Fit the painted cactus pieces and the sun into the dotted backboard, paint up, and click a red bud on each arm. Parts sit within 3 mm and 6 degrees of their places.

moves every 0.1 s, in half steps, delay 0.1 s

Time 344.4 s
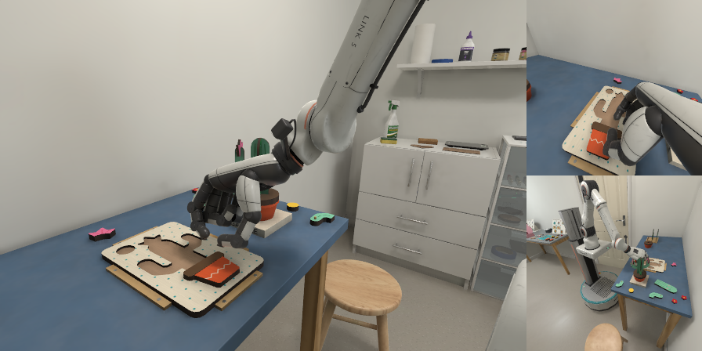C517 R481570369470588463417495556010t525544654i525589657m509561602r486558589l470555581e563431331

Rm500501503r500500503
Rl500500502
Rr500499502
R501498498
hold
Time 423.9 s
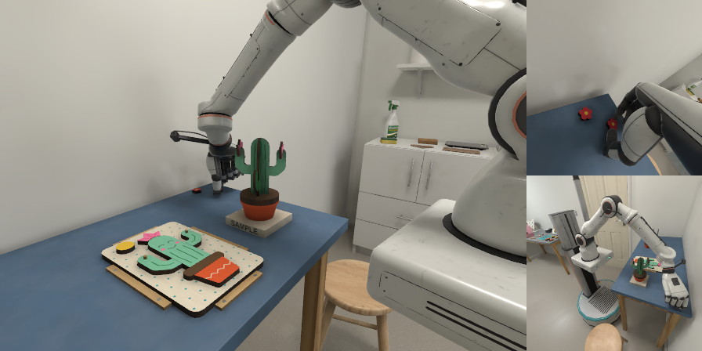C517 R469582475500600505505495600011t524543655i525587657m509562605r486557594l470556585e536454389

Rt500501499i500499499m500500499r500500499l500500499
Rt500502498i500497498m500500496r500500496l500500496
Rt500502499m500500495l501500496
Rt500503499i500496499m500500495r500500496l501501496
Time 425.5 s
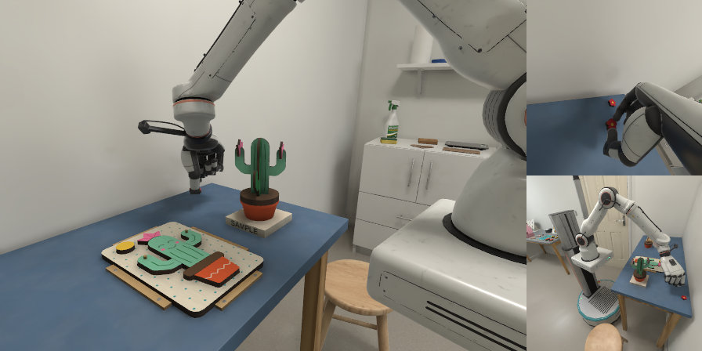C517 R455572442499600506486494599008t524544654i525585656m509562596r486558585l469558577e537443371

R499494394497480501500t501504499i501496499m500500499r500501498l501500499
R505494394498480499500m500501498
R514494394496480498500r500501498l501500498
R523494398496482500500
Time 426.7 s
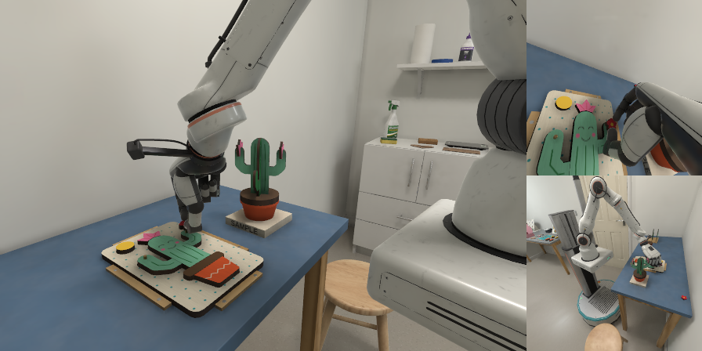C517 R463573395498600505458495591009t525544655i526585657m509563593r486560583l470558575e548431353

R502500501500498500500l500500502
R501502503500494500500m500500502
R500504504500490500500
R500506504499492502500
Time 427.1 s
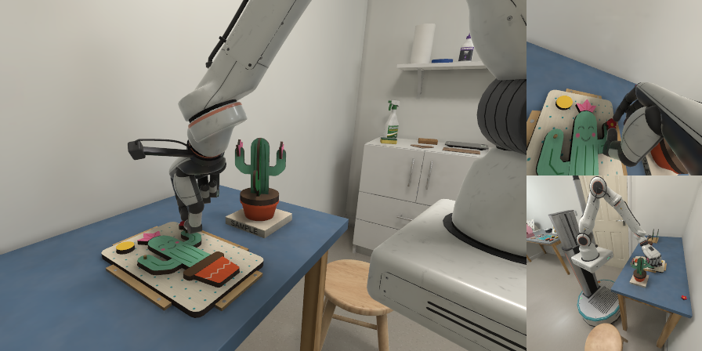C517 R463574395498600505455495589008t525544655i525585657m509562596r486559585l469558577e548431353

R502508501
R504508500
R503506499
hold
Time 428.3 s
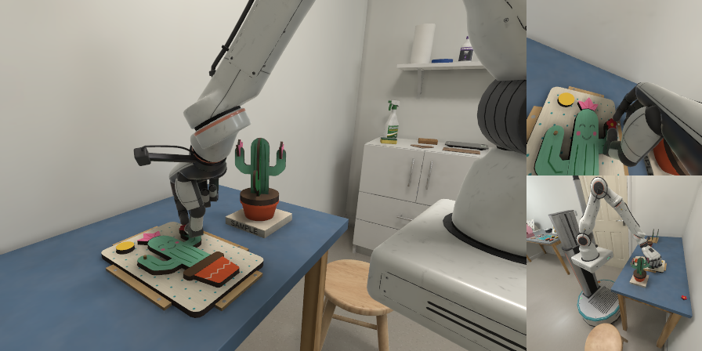C517 R463576395497600504453495588010t525543655i525586656m509562595r486559585l469558577e547432354

Rt500497500i499506500m500500504r500500503l500500502
Rt500499500m500500507r500498504
Rm499500507r500497505l500500502
Rm499500505r500498504l500500502
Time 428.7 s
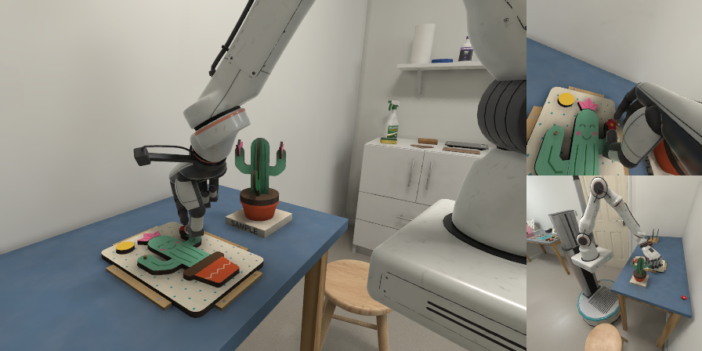C517 R463576395497600504453495588015t524541655i524592657m509562602r486557589l469557579e547432354

Rr500500503l500500502
Rm500500502r500501502l500500502
Rr500501502l501500502
R502496501
R502490501l501499501
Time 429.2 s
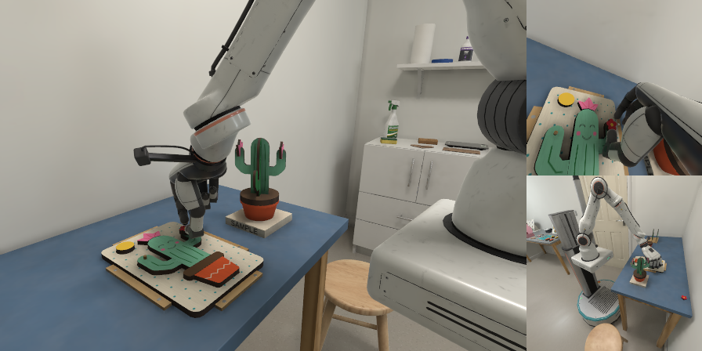C517 R463576395497600504453495588015t524541655i524592657m509561605r486557593l469557582e547432354

R504482500l500499501
R508484493l500499501
R512490484
R512496479l501499501
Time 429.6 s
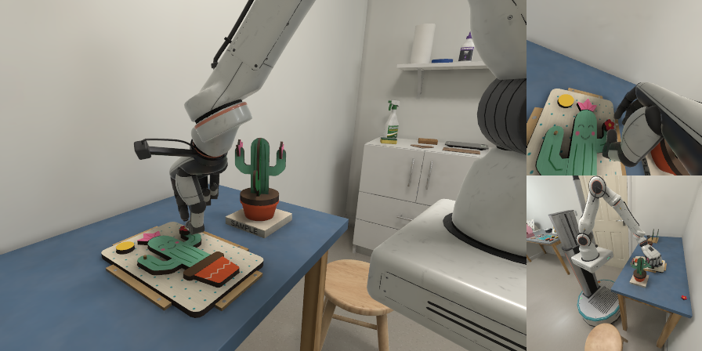C517 R464573393497600504453495588014t524541655i524592657m509561605r486557593l469556584e550430353

R510500483
R509508491
R505512498
R502518501
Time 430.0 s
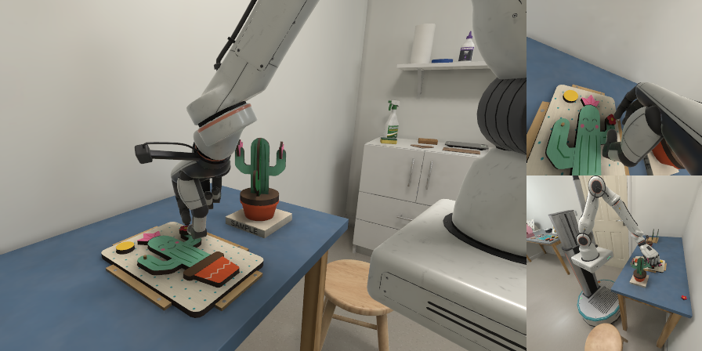C517 R465574391497600504453495588014t524541655i524592657m509561605r486557593l470555584e550430352

R502522501500500500500
R503526499
R505532498
R506530496i499502504
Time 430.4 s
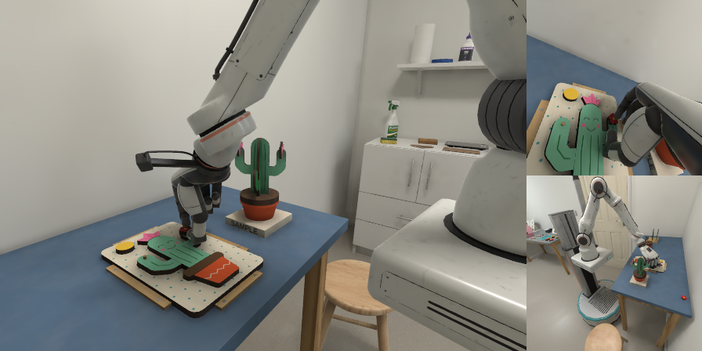C517 R465577392496600505454494588013t524541655i525589652m509561605r486557593l470555584e547432352

Ri499504506
R507524494i498505508
Ri498505508
R506522496i498506509
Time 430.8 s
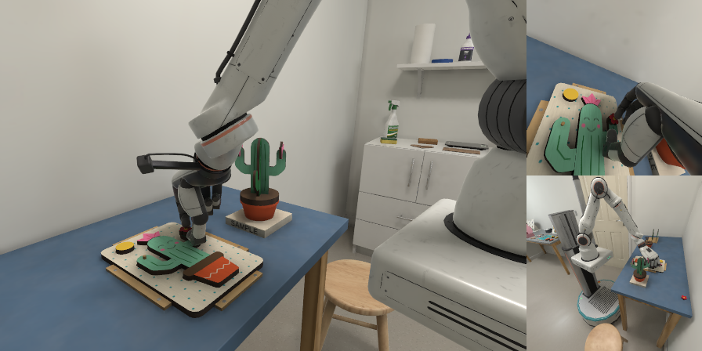C517 R464577392495600505454493588013t524541655i525589652m509561605r486557593l470555584e547432352

R506506496i498507509
R506490496i498507509
R505480498i498507508
R506470501
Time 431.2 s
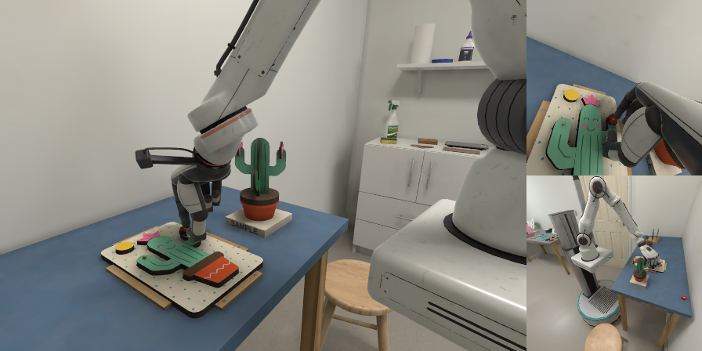C517 R465575391497600505453494588016t524541655i524595661m509562605r486557593l470555584e549430352

R514456504i499502501
R520450505i501497495
R514466502i501495494
R506490501
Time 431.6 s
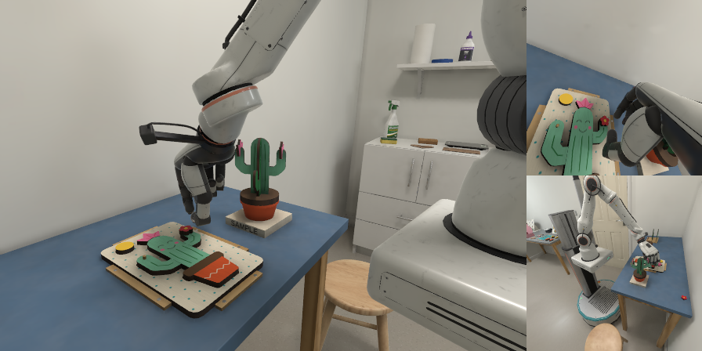C517 R468566391497600504453495588015t524541655i524594658m509562605r486557593l470555584e557426351

hold
R502500501
R500496504t500501500i501496499
R484492519499506502500t500503500i501494499
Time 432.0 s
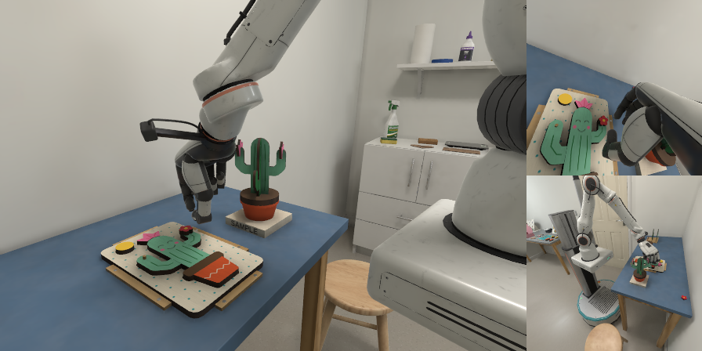C517 R467566392497600504453495588014t524541655i524592657m509562605r486557593l470555584e557426351

R470490537497514505500t500503500
R457494559496522509500t500503500i500495500
R451500576494530513500t500503500
R454502584494532513500t500503500
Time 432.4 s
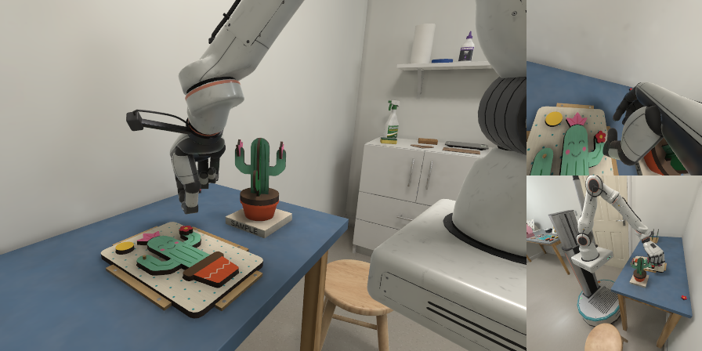C517 R458565404492600501468496595007t525545655i525586657m509562605r486557593l470555584e550430356

R464502582498532514500t500503500
R474502583500532515500t500500499i500498499
R482502580500532515500t500502499i501496499m500500496r500500496l500501497
R487500580500534515500t499500500i500499500m500500501r499500500l500500501
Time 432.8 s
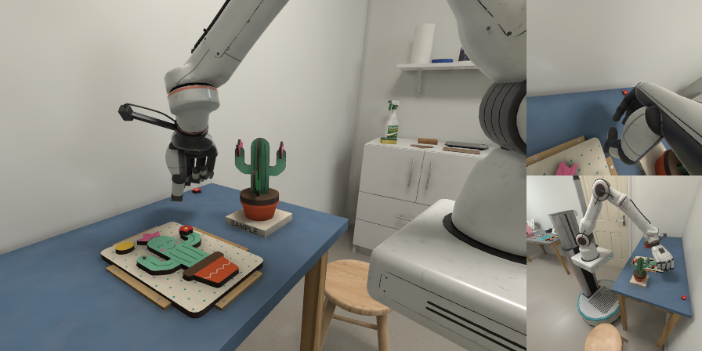C517 R451566422483598501492497600004t525547654i525584656m509561604r486557592l470556583e543436363

R490502579501534516500t500502499i500498499m500500499r500500499l500500499
R496502580503532517500t500501501i500502501m500501503r500500502l500499502
R499502583503532517500
R505502584504532515500
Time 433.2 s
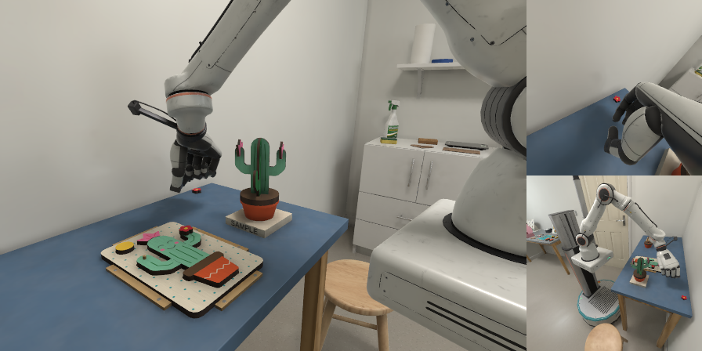C517 R448567440472596507517498598004t524549655i526585657m509562605r486557593l470555584e538442370

R510502587505534513500r500500501
R520502589507534514500
R528504586507530514500
R529508571506524511500
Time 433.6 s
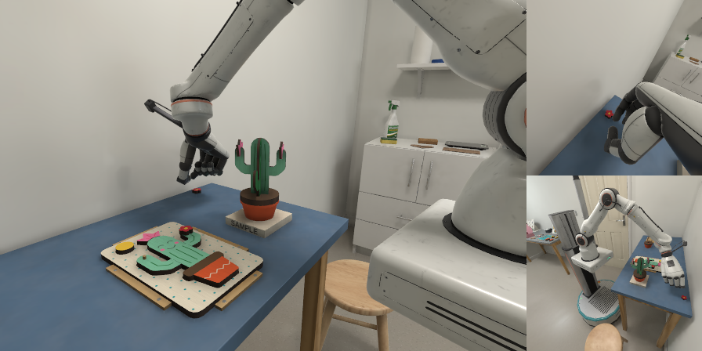C517 R452568460465592517541499591004t524549655i526585657m509562606r486557594l469555585e536447377

R525510551505518509500
R514506526505510504500
hold
hold
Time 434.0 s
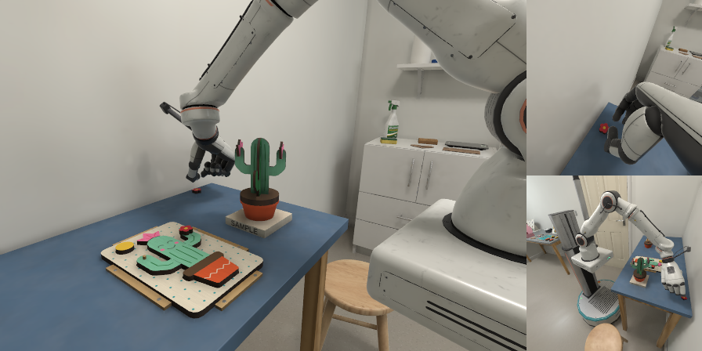C517 R454570467463591521548499588004t524549655i526585657m509562606r486557594l469555585e535449380

hold
R482510514
R463522531
R455528539
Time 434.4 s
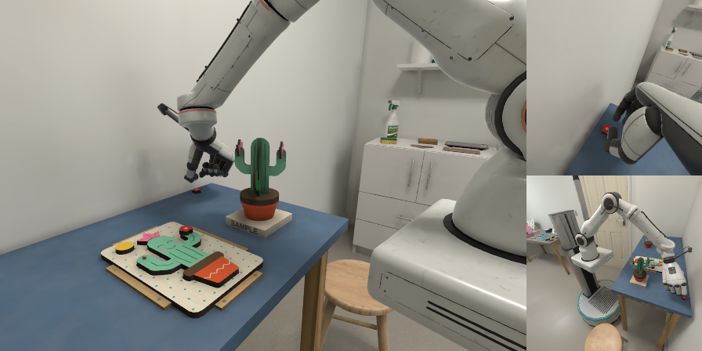C517 R450572470464591522548498588004t524549655i526585657m509562606r486557594l469555585e532454382

R461524537
R478524523
R495524506
R503522499502500501500
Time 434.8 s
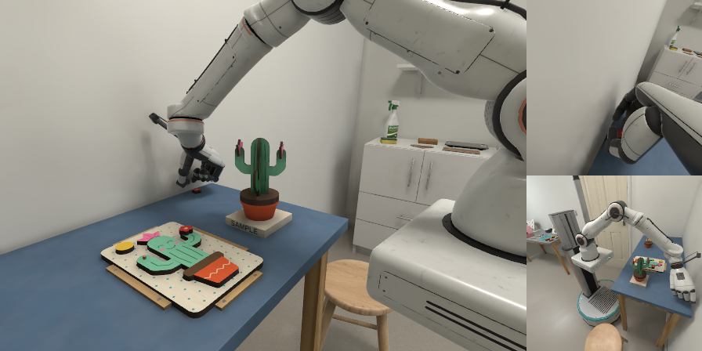C517 R444578476464591521548498588004t524549655i526585657m509562606r486557594l469555585e527463386

R503518499
R504512500
R508504497
R518500491
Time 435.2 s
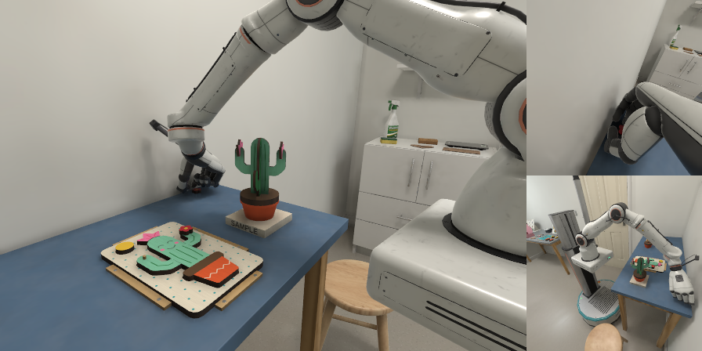C517 R445581475464591522548498588004t524549655i526585657m509562606r486557594l469555585e527464386

R526498488
R529498485
R534498483
R532498484
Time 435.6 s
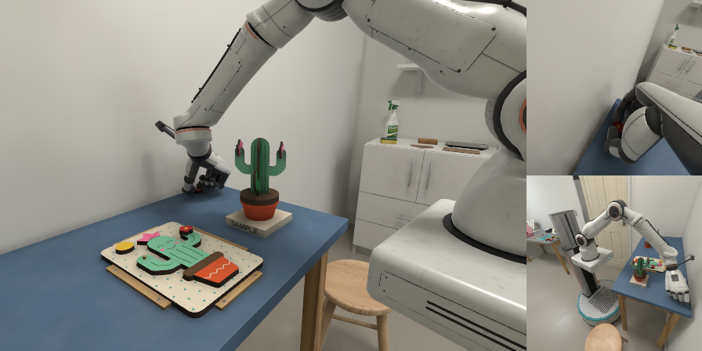C517 R451581472464591522548498588004t524549655i526585657m509562606r486557594l469555585e529459385

R526498486
R514494493
R504486500
R499474502
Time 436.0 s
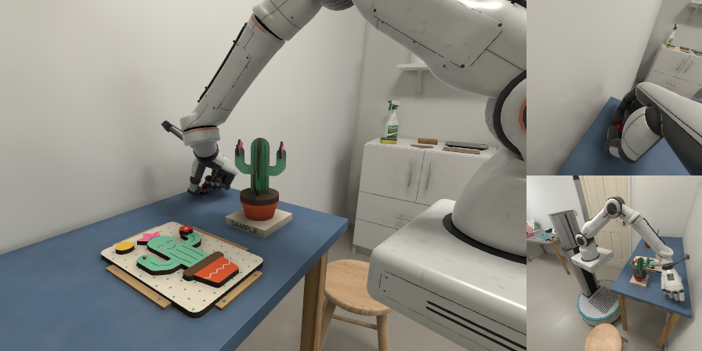C517 R454581470464591522548498588004t524549655i526585657m509562606r486557594l469555585e531457384

R500460500
R513454491
R529458480
R537470473
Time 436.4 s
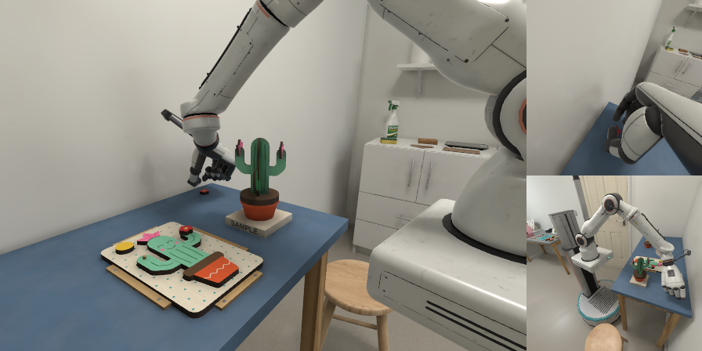C517 R456572469464591522548498588004t524549655i526585657m509562606r486557594l469555585e535450381

R538482471
R524494482
R509498495
hold
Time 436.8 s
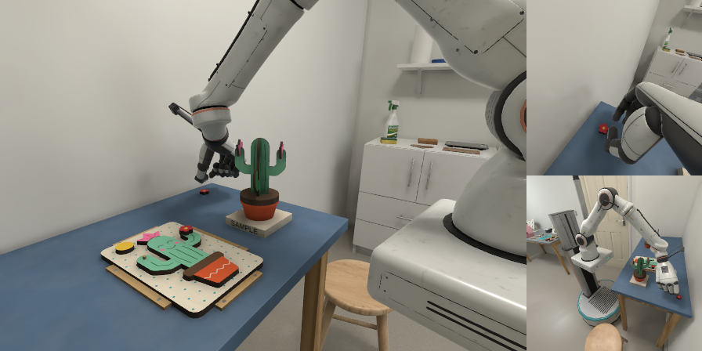C517 R461570465464591522548498588004t524549655i526585657m509562606r486557594l469555585e538446379

hold
R502480501497494496500t500497500i499502500
R500466504495486491500t500492499i499508499
R501474507495478487500t499489499i498510499
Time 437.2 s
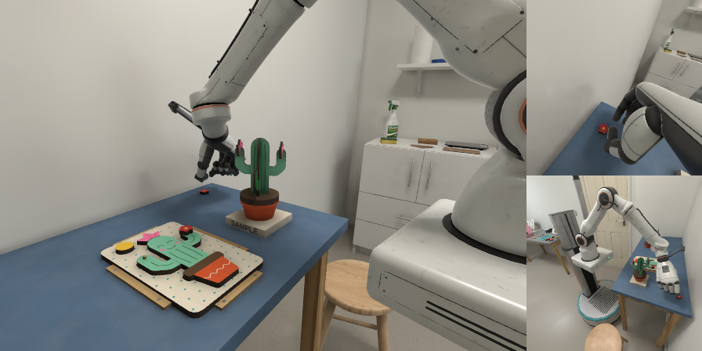C517 R461566465466592519544498590009t524545655i525588657m509562606r486557594l469555585e540444378

R503496508493472481500t500492500
R500504509494468480500
R498506508496470480500i500501500
R499506506498470481500
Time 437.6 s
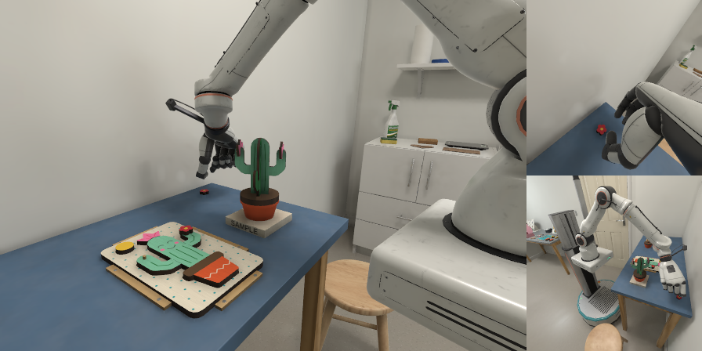C517 R462567466477597508522497597021t524537655i524596656m509562606r486557594l469555585e541444381

R499504506499468479500
R499504506500468480500
R499508506500470480500
R499512506502470481500
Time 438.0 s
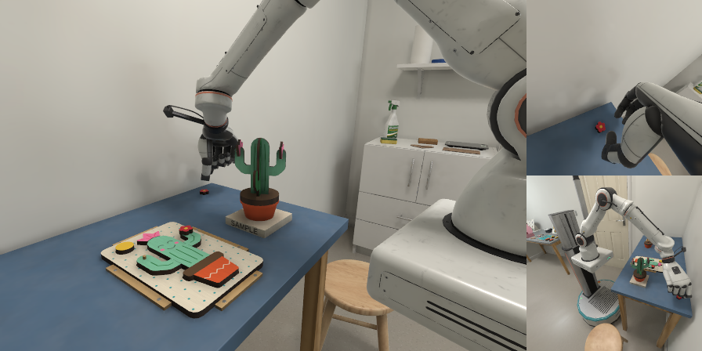C517 R462569467492600504498496600021t524537655i524596656m509562606r486557594l469555585e541446383

R498514504503474484500
R502510501502486492500
R503502499501496498500
hold
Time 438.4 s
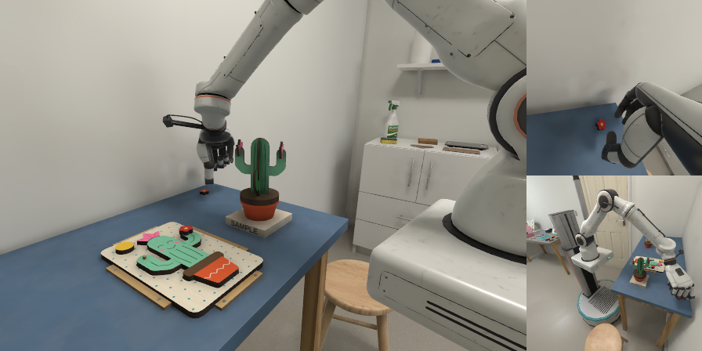C517 R462571468500600505485495599021t524537655i524596656m509562606r486557594l469555585e540447384

hold
R489514506
R480532510501502503500
R482534509
